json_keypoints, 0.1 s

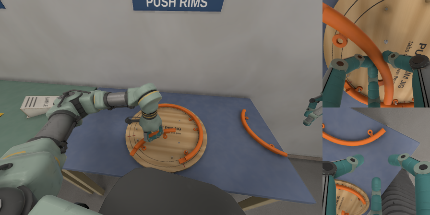R 521 -436 237, 0 -1 -100, -100 -3 0, 46, tips 0 -32 147, 27 16 147, -27 16 147. L 408 148 76, 0 -1 -100, 68 73 -1, 12, tips 0 19 145, 6 -10 141, -5 -10 141. Base. Camera 107 24 569, 70 18 -69, 25 -97 0
{"right": {"points": [521.5, -434.6, 357.2, 554.5, -434.6, 237.1, 488.2, -436.4, 237.2], "thumb": [0.0, -31.5, 146.8], "index": [26.8, 15.6, 146.7], "middle": [-26.8, 15.6, 146.7]}, "left": {"points": [408.8, 148.5, 196.0, 419.2, 159.2, 75.9, 397.6, 135.9, 76.2], "thumb": [0.0, 19.3, 144.7], "index": [6.1, -9.6, 141.2], "middle": [-4.8, -9.8, 141.3]}, "base": [0.0, 0.0, 0.000]}

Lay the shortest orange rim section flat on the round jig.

{"right": {"points": [521.0, -435.5, 357.1, 554.4, -435.1, 237.1, 487.7, -436.9, 237.1], "thumb": [0.0, -30.7, 146.2], "index": [27.1, 15.8, 146.9], "middle": [-27.0, 15.8, 146.9]}, "left": {"points": [408.6, 147.7, 196.2, 419.3, 159.0, 76.1, 397.2, 135.0, 76.3], "thumb": [0.0, -8.3, 128.8], "index": [-14.2, 8.4, 122.5], "middle": [15.7, 9.3, 122.5]}, "base": [-2.5, 13.7, 0.049]}
